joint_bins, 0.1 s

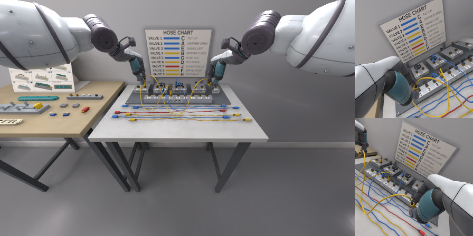R joints 145 54 -101 109 78 -58 54, 788 -163 1031, 3 17 -99, 98 17 6, 0, tips 21 45 152, 26 72 154, 9 56 79. L joints 145 50 -104 99 78 -54 53, 858 183 1028, 6 -18 -98, -99 9 -8, 0, tips 22 -44 153, 24 -71 154, 9 -55 79. Torso joints 312. Base. Head 0 40. Camera 254 0 1272, 77 0 -64, 0 -100 0

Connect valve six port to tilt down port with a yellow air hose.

121 124 133 115 146 137 114 0 128 128 128 128 128 128 128 128 128 121 122 134 112 147 135 112 0 128 128 128 128 128 128 128 128 128 128 128 128 128 128 128
